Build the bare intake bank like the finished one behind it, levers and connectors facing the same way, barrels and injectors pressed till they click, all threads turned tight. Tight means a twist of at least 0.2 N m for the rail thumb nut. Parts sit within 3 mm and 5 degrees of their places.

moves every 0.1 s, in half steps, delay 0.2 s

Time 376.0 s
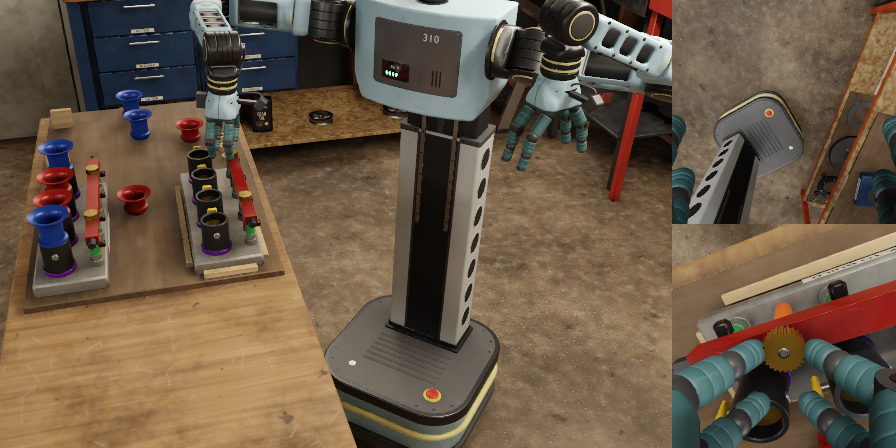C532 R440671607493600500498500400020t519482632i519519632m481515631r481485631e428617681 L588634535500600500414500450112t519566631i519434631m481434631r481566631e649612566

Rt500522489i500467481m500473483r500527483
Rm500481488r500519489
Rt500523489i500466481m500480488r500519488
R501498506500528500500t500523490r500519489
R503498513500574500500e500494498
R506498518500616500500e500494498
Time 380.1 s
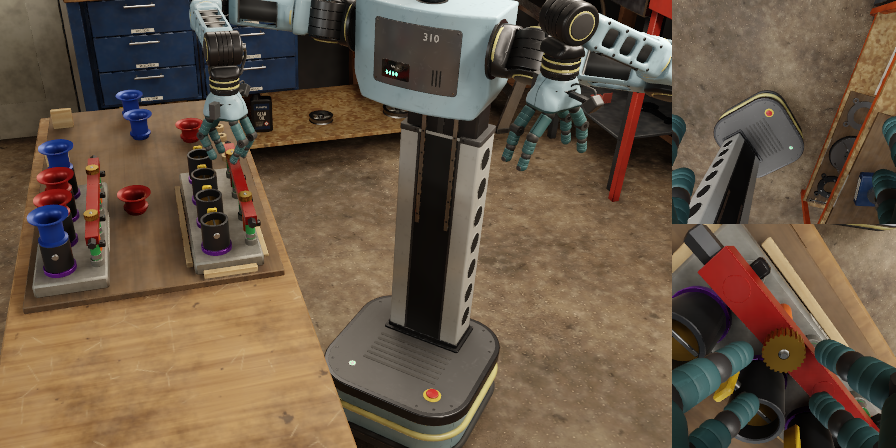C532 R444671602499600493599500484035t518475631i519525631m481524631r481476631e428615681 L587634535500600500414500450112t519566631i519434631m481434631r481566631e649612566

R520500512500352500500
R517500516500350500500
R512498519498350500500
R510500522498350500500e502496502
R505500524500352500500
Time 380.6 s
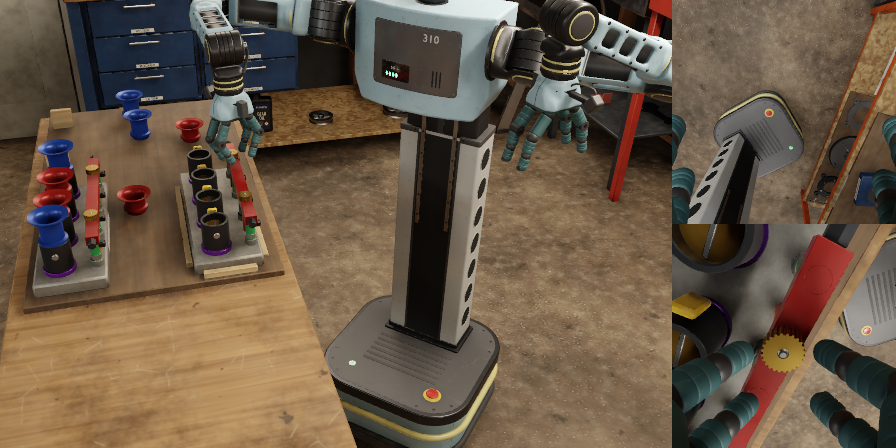C532 R448671604506600496560500580034t518475631i519525631m481525631r481476631e428616681 L587634535500600500414500450112t519566631i519434631m481434631r481566631e649612566

R501500523500352500500
R495498522500350500500
R492498521500350500500
R488500520500350500500
R484500517500350500500
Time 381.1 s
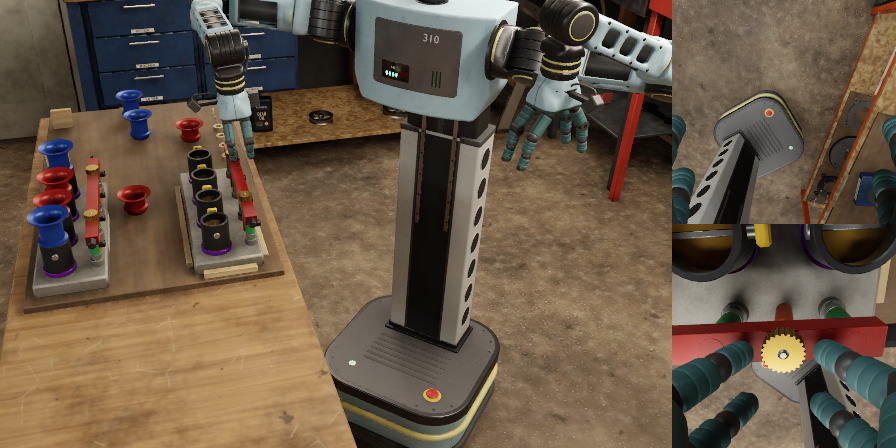C532 R448671609506600504447500585034t518475631i519525631m481525631r481476631e428616681 L587634535500600500414500450112t519566631i519434631m481434631r481566631e649612566

R481500512500350500500e500500500
R480500508500352500500e500498498
R479500502500352500500e500494500
R480500498500352500500
R481498494500350500500
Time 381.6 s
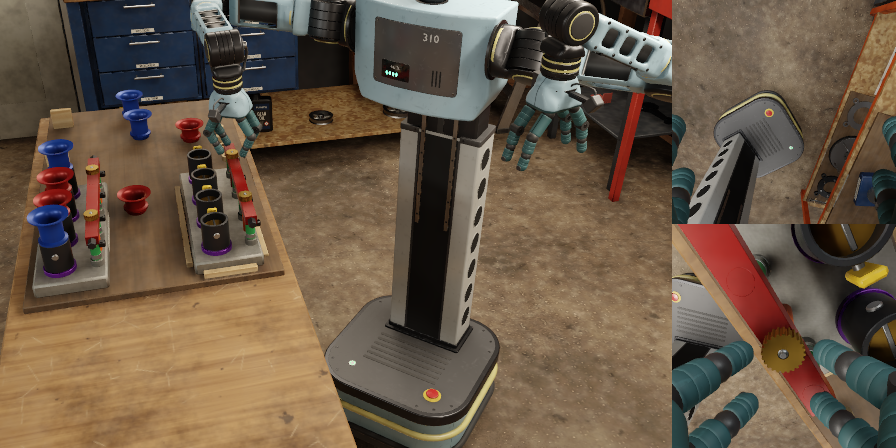C532 R444671611500600507400500493034t518475631i519525631m481525631r481476631e428616682 L587634535500600500414500450112t519566631i519434631m481434631r481566631e649612566

R484498490500350500500
R486498487500350500500
R489500483500350500500
R493500484500372500500t500511500i500488500m500489500r500512500
R496502489500412500500e500492500
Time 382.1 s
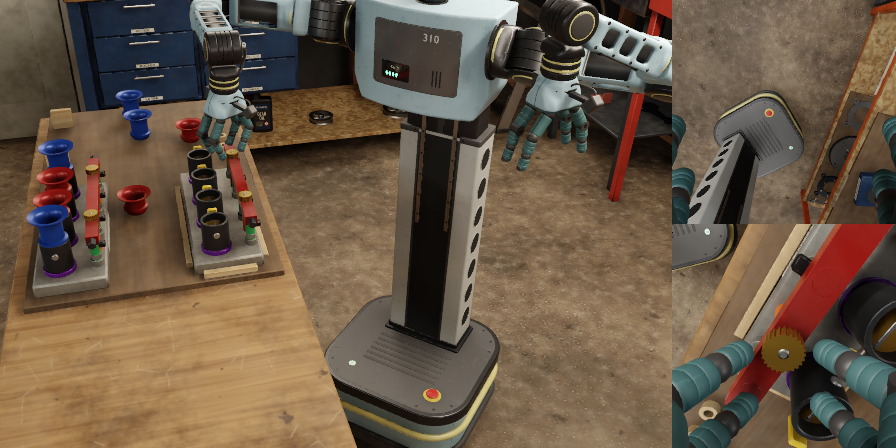C532 R441671608494600503460500408034t518475631i519525631m481525631r481476631e428617682 L587634535500600500414500450112t519566631i519434631m481434631r481566631e649612566

R499502496500454500500t500512500i500488500m500489500r500511500e500492500
Rt500505498i500491497m500492497r500508497
R502502500500494500500t500513494i500479490m500482491r500518491
Rt500520489i500467481m500473484r500527483
Rt500521490i500467481
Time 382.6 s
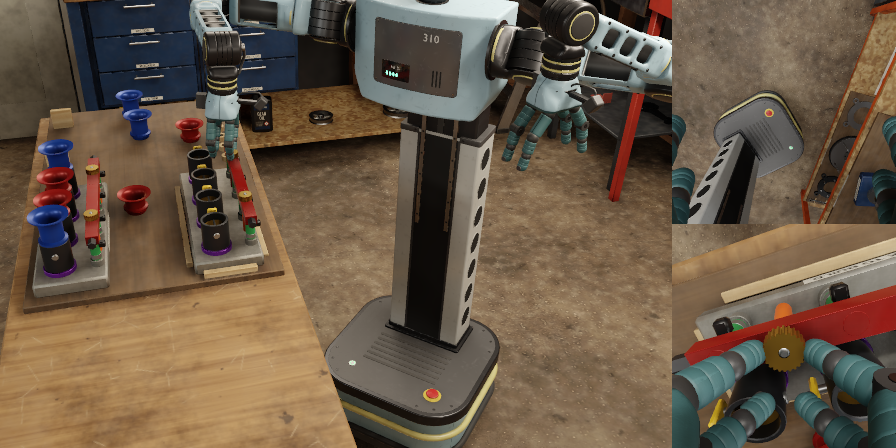C532 R440671607493600500499500400019t518483631i519518631m481510629r481491629e428616682 L588634535500600500414500450112t519566631i519434631m481434631r481566631e649612566

Rt500524489i500466481m500479487r500521487
R501498504500508500500t500523489
R502498511500548500500
R505498515500596500500
R508500520500632500500
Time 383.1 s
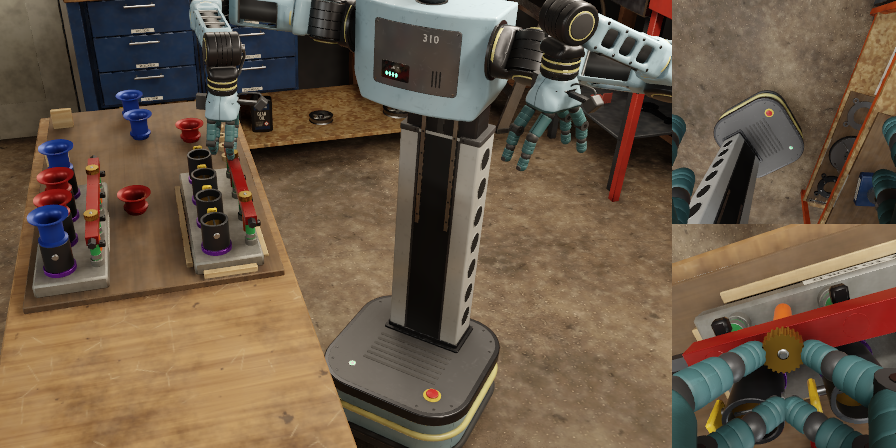C532 R440672607493600500496500400017t518483630i519517631m481505626r481495627e428616682 L587634535500600500414500450112t519566631i519434631m481434631r481566631e649612566

R512500521500646500500
R517500518500650500500
R519498514500650500500
R521498508502652500500e499496494
R523498505502652500500e499496494
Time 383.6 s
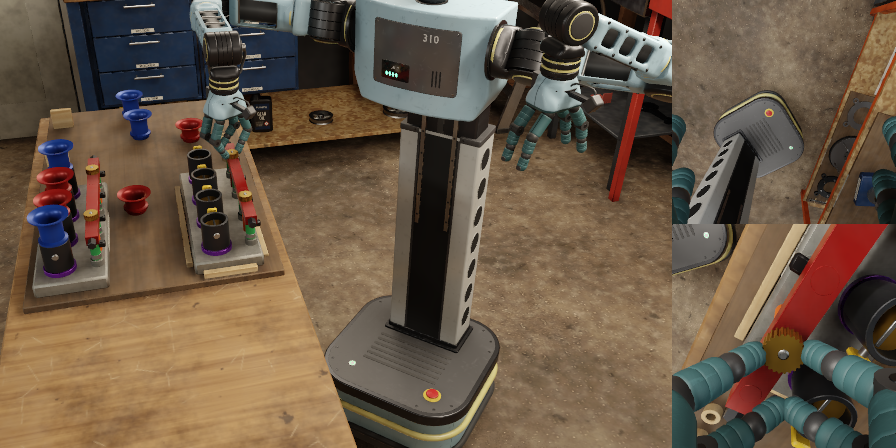C532 R442672611497600506411500454017t518483630i519517631m481505626r481495627e428617682 L587634535500600500414500450112t519566631i519434631m481434631r481566631e649612566

R523498499500652500500e499496494
R522498494500650500500e500494500
R519500490498650500500
R517498487500650500500
R513498484500652500500
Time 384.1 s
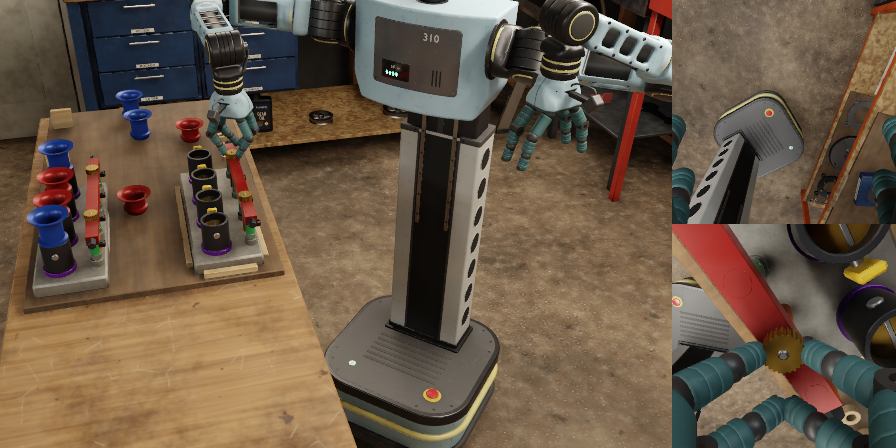C532 R447672611503600506413500549017t518483630i519517631m481505626r481495627e428616682 L587634535500600500414500450112t519566631i519434631m481434631r481566631e649612566

R508500481500652500500
R504500480498652500500
R500500480498652500500
R494500480498652500500e500494498
R490500481498652500500
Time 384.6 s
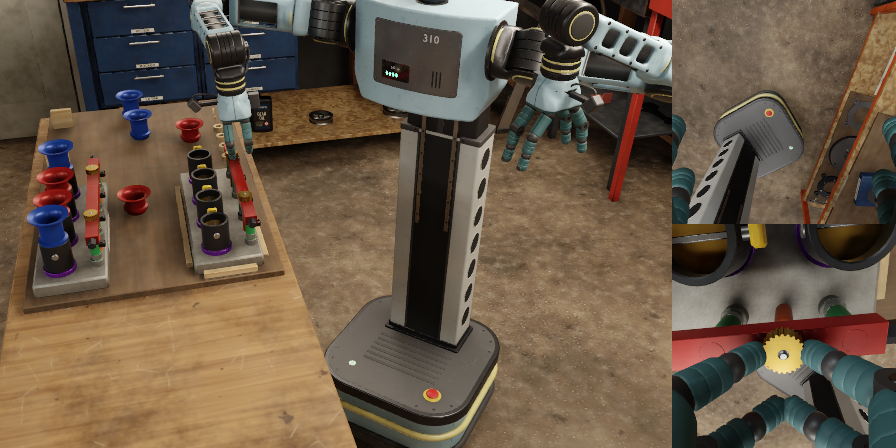C532 R449672606506600500504500600017t518483630i519517631m481505626r481495627e428617681 L588634535500600500414500450112t519566631i519434631m481434631r481566631e649612566

R485500485498652500500
R484500488498642500500
R487498493498602500500
hold
R498498502500520500500
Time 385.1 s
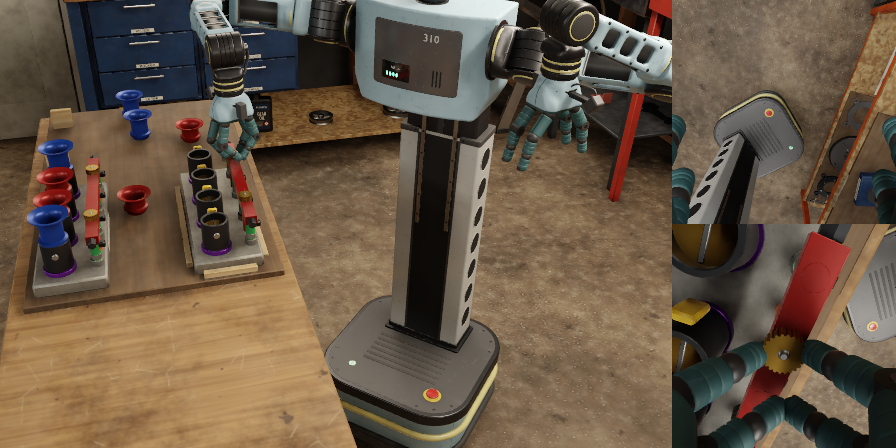C532 R446672602503600494592500538017t518483630i519517631m481505626r481495627e428616681 L588634535500600500414500450112t519566631i519434631m481434631r481566631e649612566

hold
hold
hold
R496498501500528500500
R492498500500554500500
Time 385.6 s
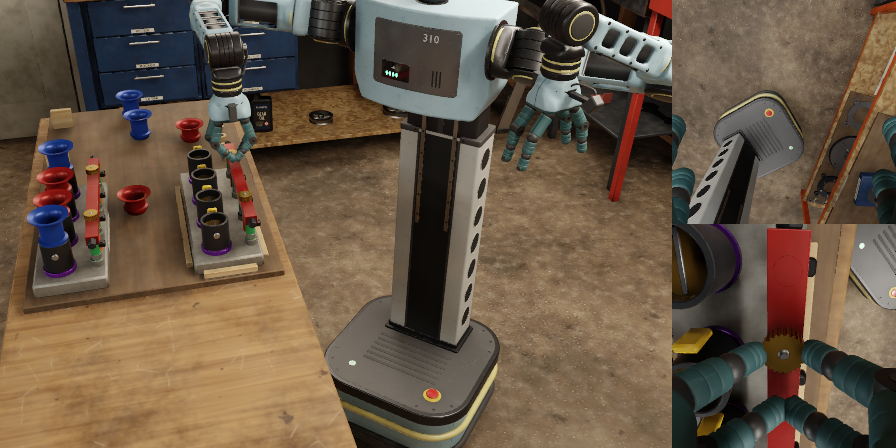C532 R446672602502600493595500530018t518483630i519517631m481505626r481495627e428616681 L587634535500600500414500450112t519566631i519434631m481434631r481566631e649612566

R489498502500576500500
R489498502500578500500e500496500
R491498502500556500500e500492498
R495498503500530502500
R500498502t501522490i500465480
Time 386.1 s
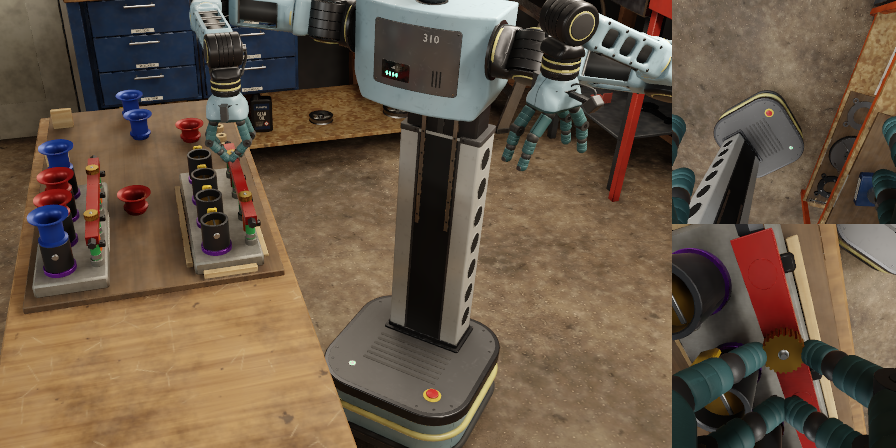C532 R444672602500600493599499486018t518483630i519517631m481505626r481495627e428616681 L587634535500600500414500450112t519566631i519434631m481434631r481566631e649612566

hold
hold
hold
R497498504500520500500
R495498503500538500500
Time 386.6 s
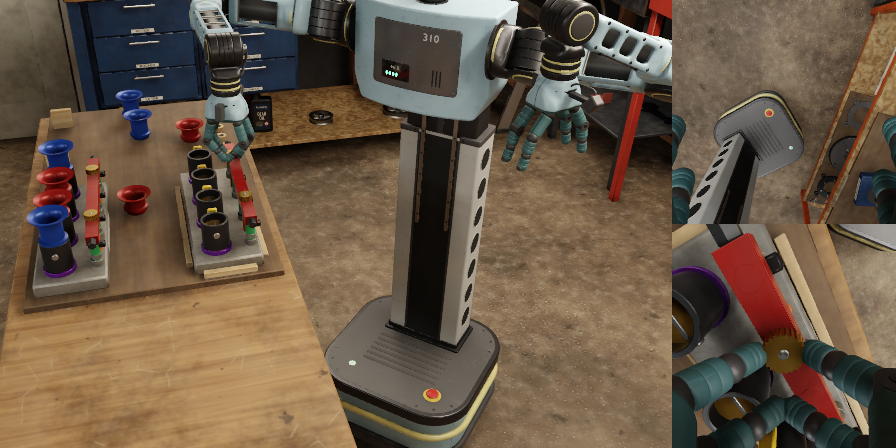C532 R444672602499600493598500482018t518483630i519517631m481505626r481495627e428615681 L587634535500600500414500450112t519566631i519434631m481434631r481566631e649612566

R493500505500554500500
R493500505500554500500
R495498505500540500500
hold
R500500502500510500500
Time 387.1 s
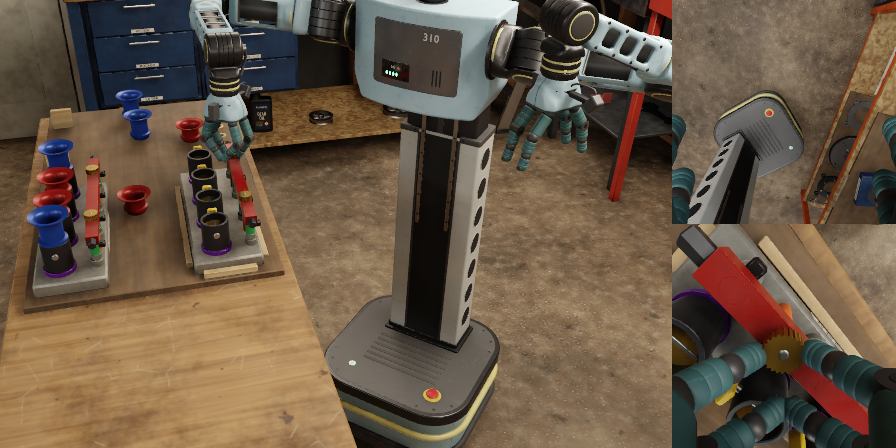C532 R443672603497600494588500452018t517483630i519517631m481505626r481495627e428615681 L587634535500600500414500450112t519566631i519434631m481434631r481566631e649612566

R500500502
hold
Ri499465480
Ri499465480
Ri499465480
Ri499465480
Ri498465480
Ri498465480
Ri498465480
Ri498465479
Ri498465479
Ri498465479
R500502502t501512496i499481492m500489494r500511494
Rt500501500i500500501m500501500r500501500
Rt500498500i500502500m500502500r500498500
Rt500496500i500504500m500504500r500496500
R498500502t501493500i500507500m500510502r500488502
Rt501492500i500508500m500513503r500486503
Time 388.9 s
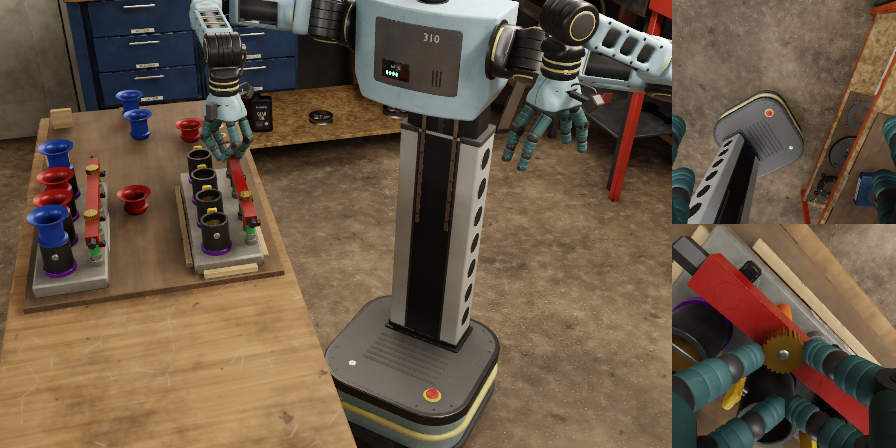C532 R442672603497600494587500450023t517480631i519519631m481508627r481493627e428616681 L588634535500600500414500450112t519566631i519434631m481434631r481566631e649612566

R499490504504500499500t501496500i500507500m500513503r500486503
R498476508509496494500t501500500i500503500m500510502r500490502
R490466529511488494500t501491500i500510500m500516502r500484501
R474464558509474496500t501481500i500519500m500524501r500476501
R458472591504460499500t500482500
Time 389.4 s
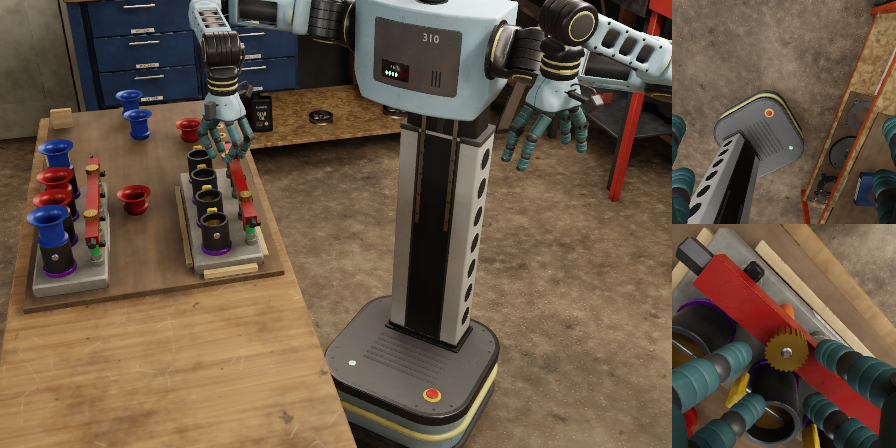C532 R442670603499600497587500451036t518474631i519526631m481522630r481478630e428615681 L587634535500600500414500450112t519566631i519434631m481434631r481566631e649612566

R449486618502448500500
R442502631502442500500
R441514635502438500500
R441522635502438500500e568552612
R441528635502438500500
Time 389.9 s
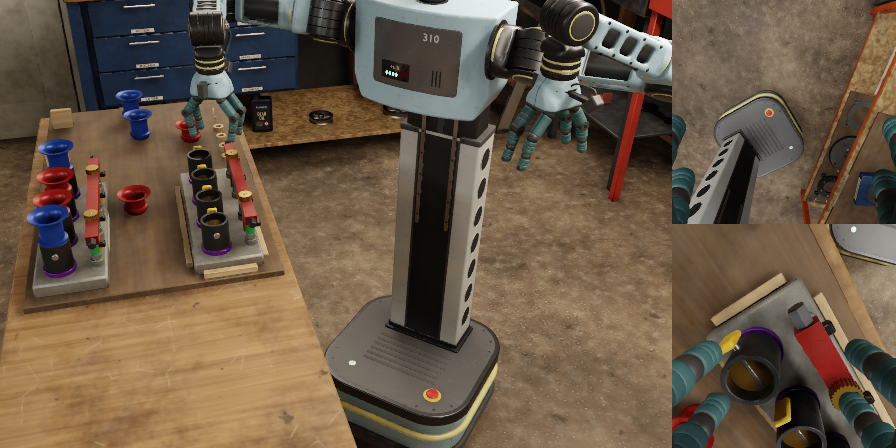C532 R431666627500600499599500485073t518455631i519545631m481544631r481455631e435621703 L587634535500600500414500450112t519566631i519434631m481434631r481566631e649612566

R441534633502440500500
R441536633502440500500
R443538633502442502500e582534568
R444540631502442502500
R448538622502446502500
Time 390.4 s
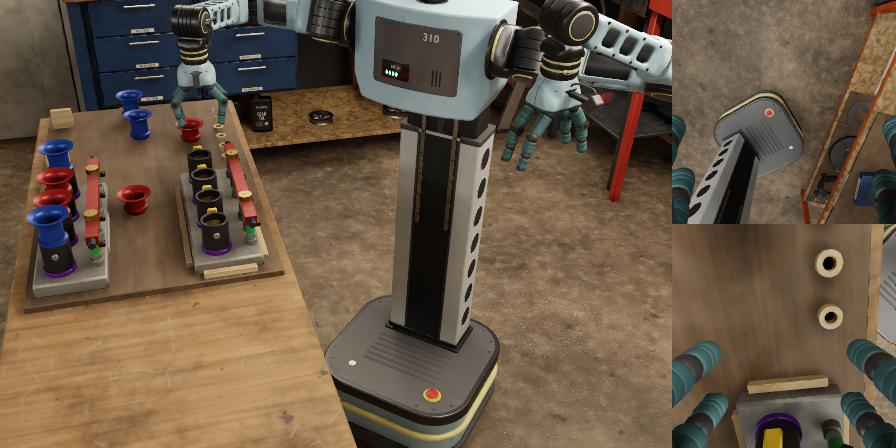C532 R418673654501600499596499529074t518455631i519545631m481545631r481455631e452630722 L587634535500600500414500450112t519566631i519434631m481434631r481566631e649612566

R453534607502452502500
R464528584502462502500
R475520560502474502500e526508514
R486512538502484502500e515506507
hold
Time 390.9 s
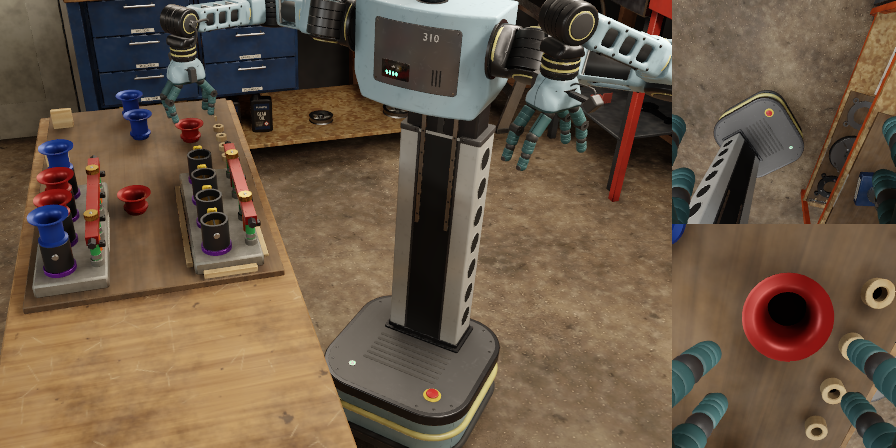C532 R410680674501600499582500557074t518455631i519545631m481545631r481455631e462633729 L587634535500600500414500450112t519566631i519434631m481434631r481566631e649612566

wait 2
R502500500500500500500
hold
R500502500
R500518500
R500536500
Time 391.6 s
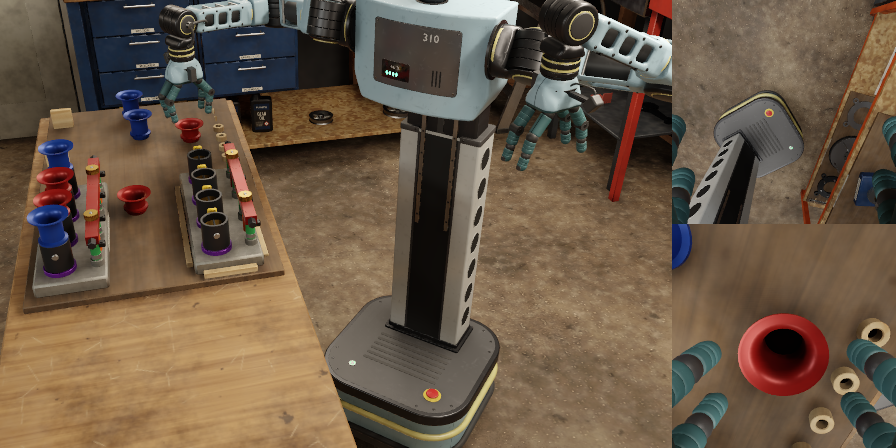C532 R408681677500600500579500561074t518455631i519545631m481545631r481455631e463633730 L587634535500600500414500450112t519566631i519434631m481434631r481566631e649612566

R500554500
R500562502t500506500i500494500m500493500r500506500e502506500
R502554502t500513500i500488500m500487500r500512500e500508498
R502538502i500488500
R502520500t500512500i500488500m500488500r500512500
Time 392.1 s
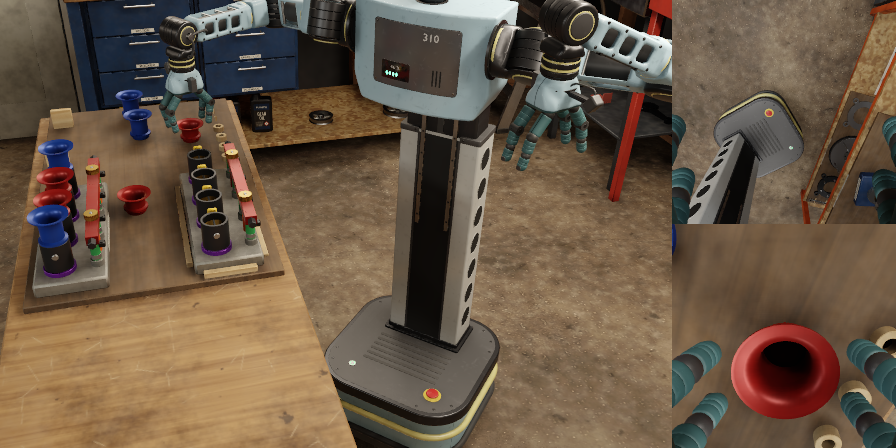C532 R408691677500600500579500561064t518460631i519541631m481540631r481459631e463634730 L587634535500600500414500450112t519566631i519434631m481434631r481566631e649612566

Rt500512500i500488500m500488500r500512500
R502504500t500512500i500488500m500488500r500512500
Rt500501500i500497500m500498500r500503500
R502502502t500504498i500491497m500491497r500509497
R502502502t500509496i500484494m500483494r500516494
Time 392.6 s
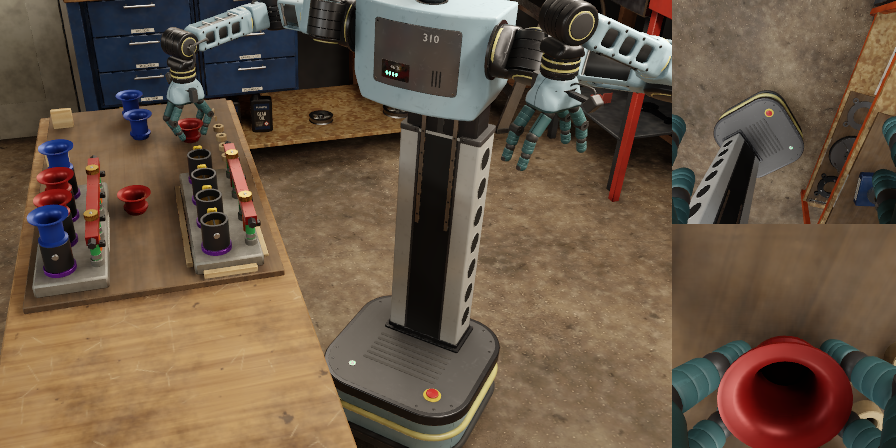C532 R408694677500600500579500561034t518476631i519526631m481526631r481474631e463634730 L587634535500600500414500450112t519566631i519434631m481434631r481566631e649612566

Rt500514496i500480493m500478493r500520493
R502502500i500484495m500482494
R500502500t500510497i500486496r500516495
R500502500
R500504500
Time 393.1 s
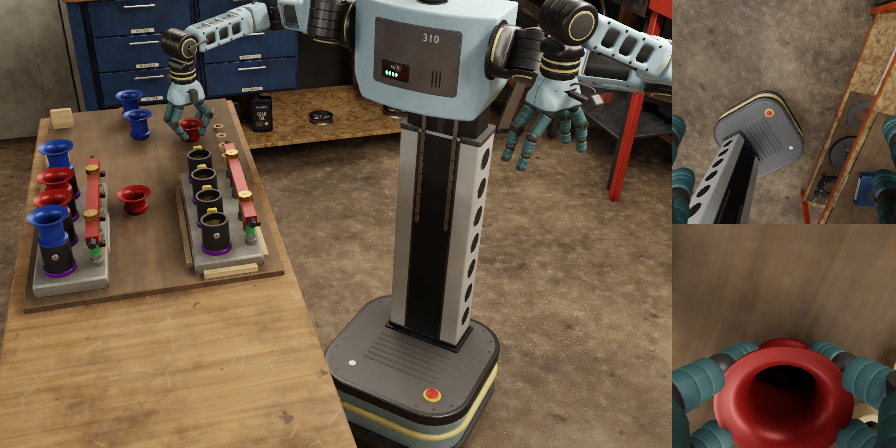C532 R408695677500600500579500561025t519479629i519520629m481521629r481479629e463634730 L587634535500600500414500450112t519566631i519434631m481434631r481566631e649612566

hold
R502504502
R502506502
R502504502
R502502500
R503488496500498500500
R505470487500496500500
R513444458500486500500e478496487
R522426425500476500500e462496478
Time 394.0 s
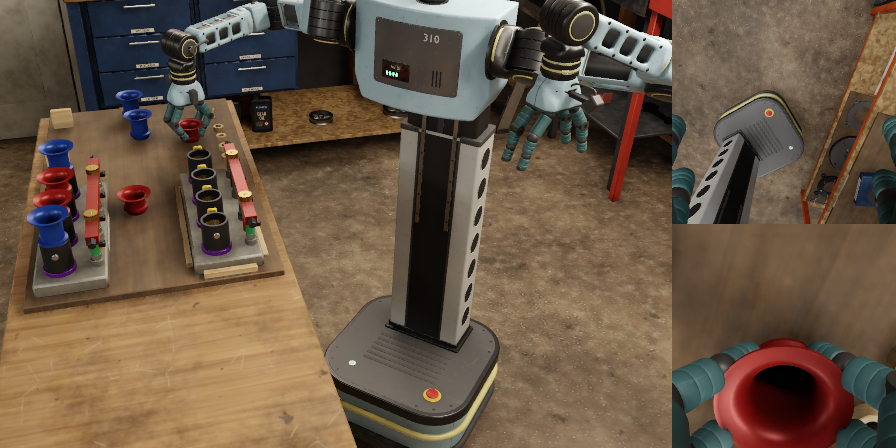C532 R408694676500600500579500561025t519479629i519520629m481521629r481479629e463633729 L587634535500600500414500450112t519566631i519434631m481434631r481566631e649612566

R530422394500466500500
R535428374500460500500
R539436365500456500500
R540442359500454500500
R542448358498454500500
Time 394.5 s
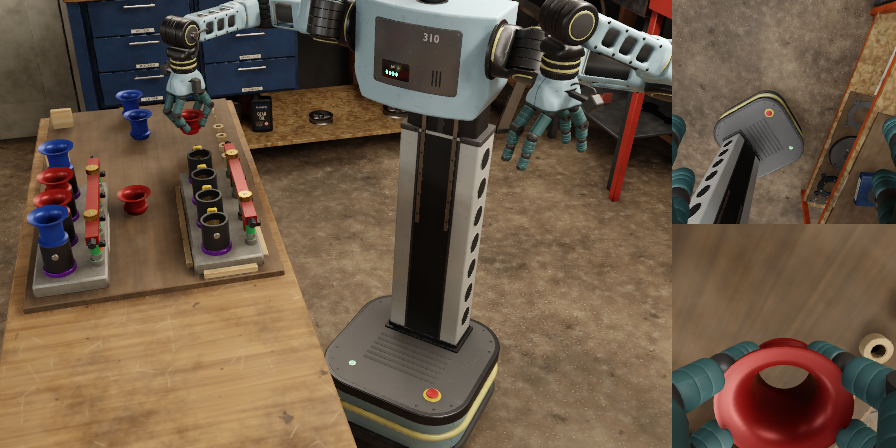C532 R414678655500600500563500578025t519479629i519520629m481521629r481479629e451630721 L587634535500600500414500450112t519566631i519434631m481434631r481566631e649612566

R543454356498454498500
R543458356498454498500
R543460354498454500500
R543464352498454500500
R543468352498452500500e460446361
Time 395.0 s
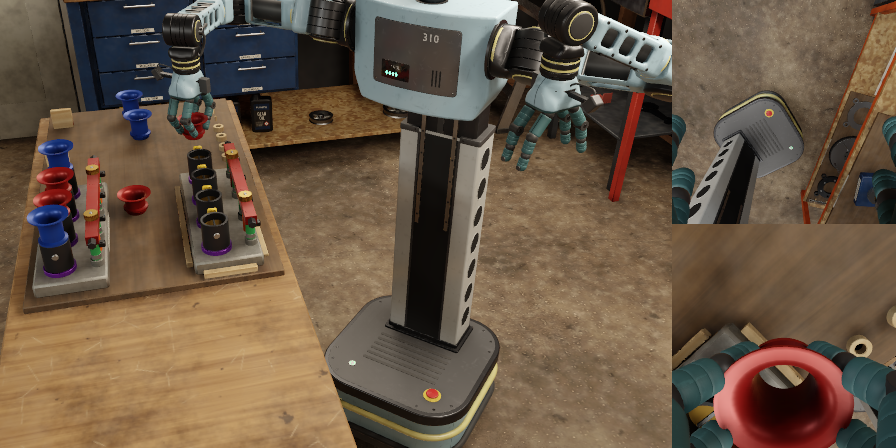C532 R422669624500600501533499594025t519479629i519520629m481521629r481479629e433621699 L587634535500600500414500450112t519566631i519434631m481434631r481566631e649612566

R544472350498452500500
R544474350498452500500
R543480352498452500500
R543486354496454499500
R538498367496458499500
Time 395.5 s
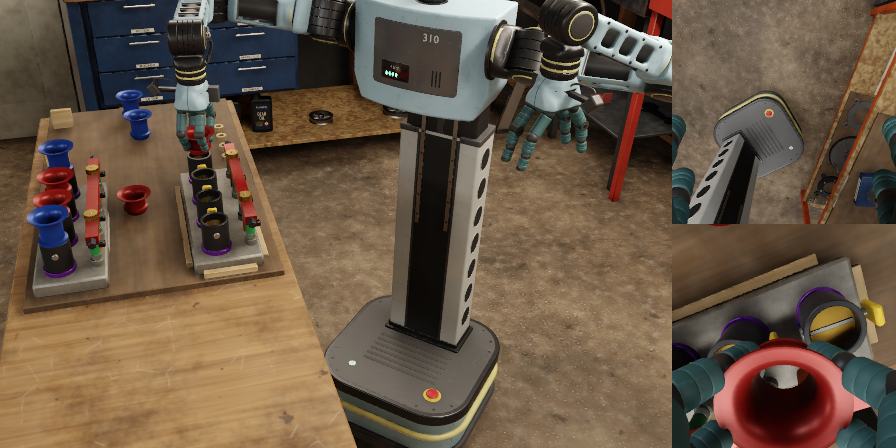C532 R430663596500600501503499600025t519479629i519520629m481521629r481479629e428610669 L587634535500600500414500450112t519566631i519434631m481434631r481566631e649612566

R532508388496464501500
R522516423496474501500
R514520454498484502500
R504516480
R501510494
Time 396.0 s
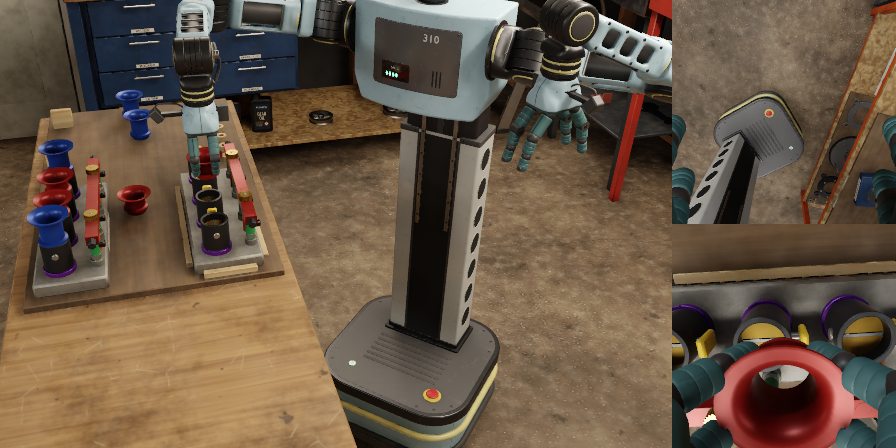C532 R437664571500600501476499597025t519479629i519520629m481521629r481479629e432609647 L588634535500600500414500450112t519566631i519434631m481434631r481566631e649612566

hold
R500500502498500500500
hold
hold
R500510502
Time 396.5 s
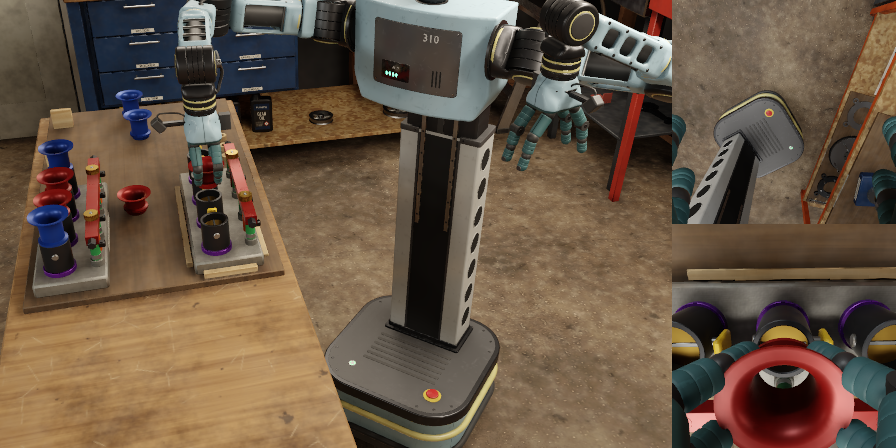C532 R438666570500600500474500597025t519479629i519520629m481521629r481479629e432609646 L588634535500600500414500450112t519566631i519434631m481434631r481566631e649612566

R500520502
R500530502
R500530502
R500530502
R500524502
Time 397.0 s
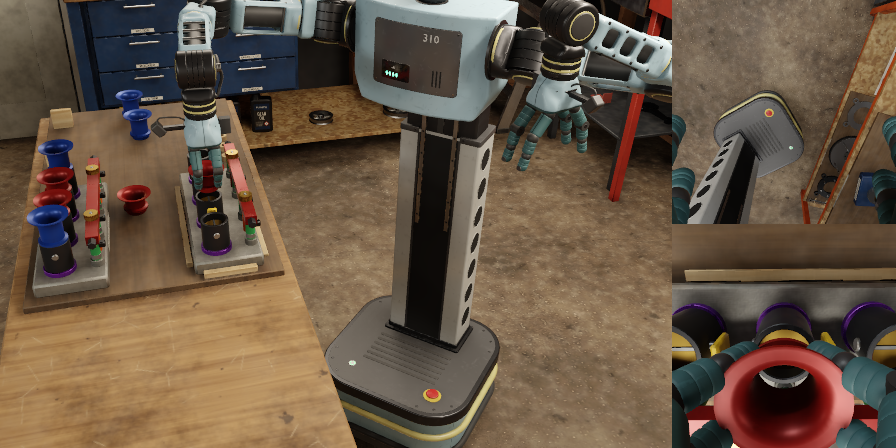C532 R437670570500600500474500597025t519479629i519520629m481521629r481479629e432611646 L587634535500600500414500450112t519566631i519434631m481434631r481566631e649612566

R502520502
R502516502
R502512502
hold
R500502502
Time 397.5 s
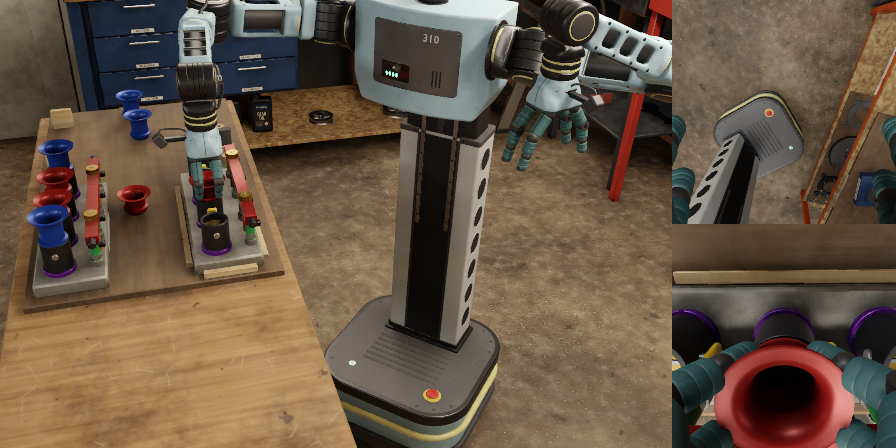C532 R437674570500600500474500597025t519479629i519520629m481521629r481479629e432613646 L587634535500600500414500450112t519566631i519434631m481434631r481566631e649612566

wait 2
Rt500505499i500493498m500492498r500507498
R500500502t500499500i500499500m500499500r500501500
Rt500498500i500502500m500502500r500498500
R500498502t500496500i500504500m500504500r500496500
R500496502t500489501i500512501m500511501r500489501
Rt500477501i500524501m500523501r500477501
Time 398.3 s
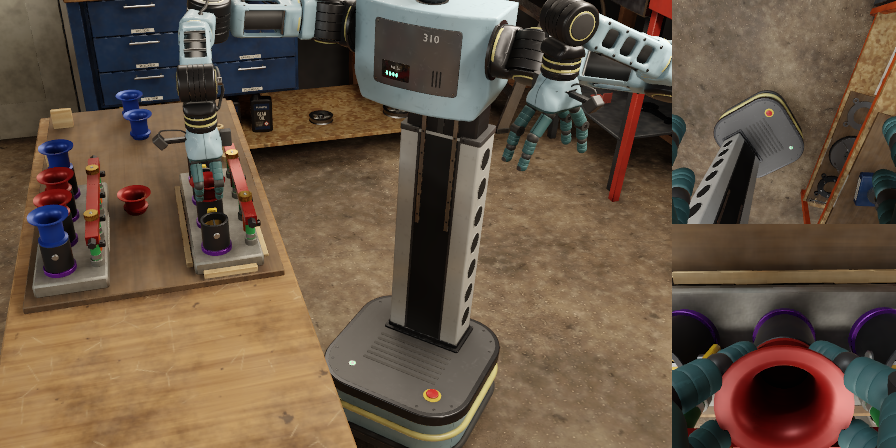C532 R437674570500600500474500597032t519476629i519524629m481525629r481476629e432613646 L588634535500600500414500450112t519566631i519434631m481434631r481566631e649612566

R502494502t500480501i500523501r500478501
Rt500488501i500514501m500513501r500486501
R502494502i500504500m500504500r500496500
hold
R500496502t500501500i500499500r500501500
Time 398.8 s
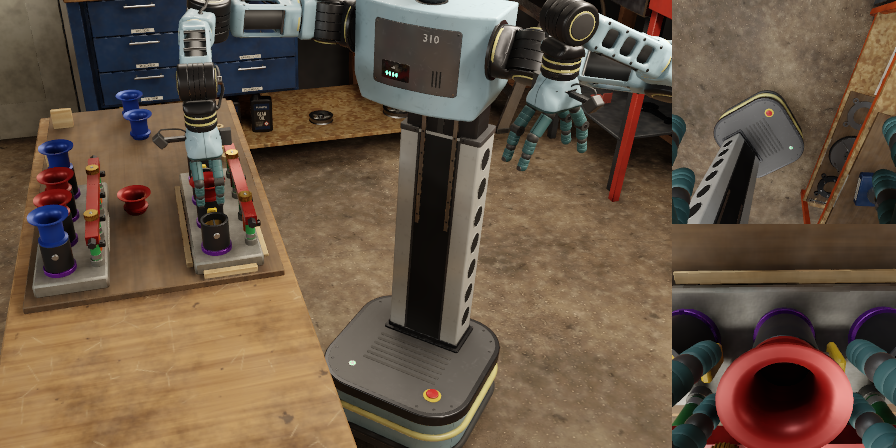C532 R438673569500600500474500597074t519455631i519545631m481545631r481455631e432613646 L588634535500600500414500450112t519566631i519434631m481434631r481566631e649612566

R499496504
R499496504
R500492502
R500480502
R502462502
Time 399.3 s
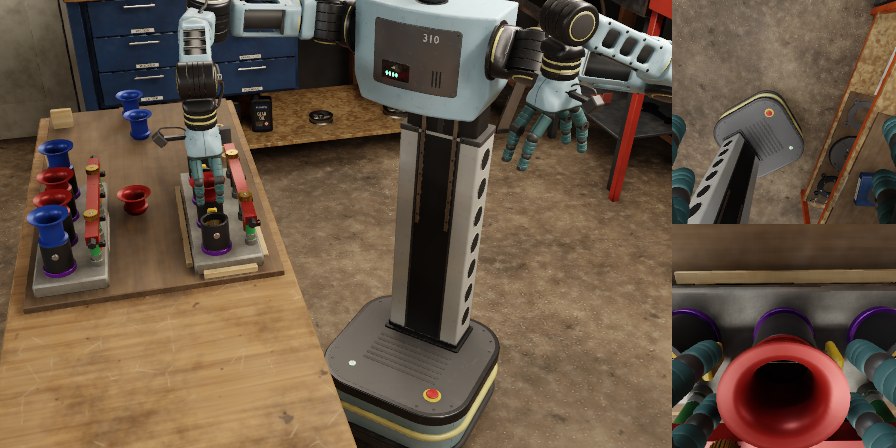C532 R437673570500600500474500597072t519456631i519544631m481544631r481456631e432612646 L588634535500600500414500450112t519566631i519434631m481434631r481566631e649612566

R499440506e504474503
R496426511e503470507
R482430539500496500500e493476531
R463444570500490500500t500499500i500501500m500501500r500499500e484484566
R444464603500486500500
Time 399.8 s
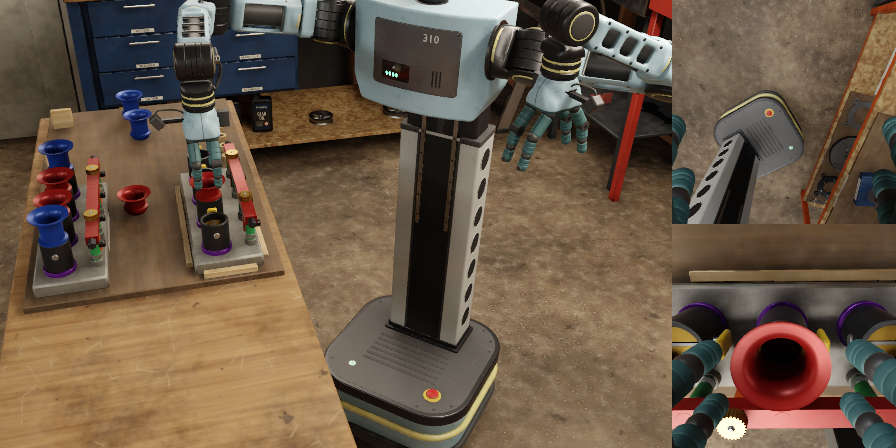C532 R436660573500600500473500596072t519456631i519544631m481544631r481456631e432608648 L588634535500600500414500450112t519566631i519434631m481434631r481566631e649612566

R431484624500484500500
R426500638500482500500
R423510641502480498500
R424516639502480500500
R424520639502482500500
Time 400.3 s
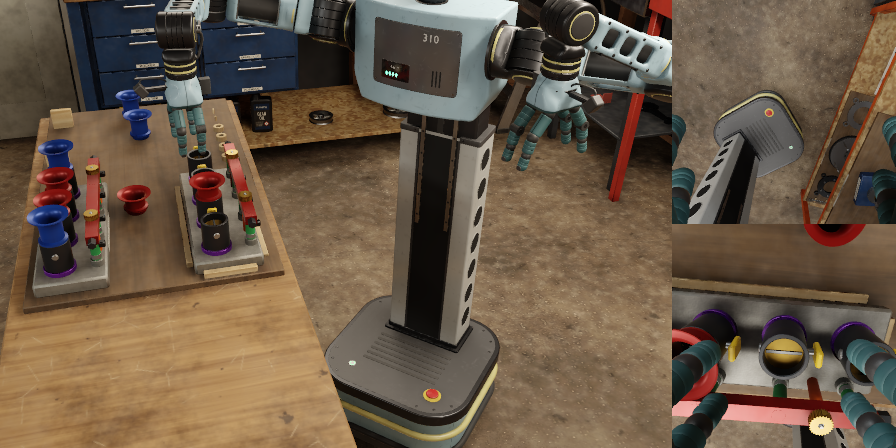C532 R421658598500600499461501592073t519455631i519545631m481545631r481455631e428610672 L587634535500600500414500450112t519566631i519434631m481434631r481566631e649612566

R426522640502482500500
R426524640502482500500
R426528640502480500500
R424530639502480500500
R426532640502482500500
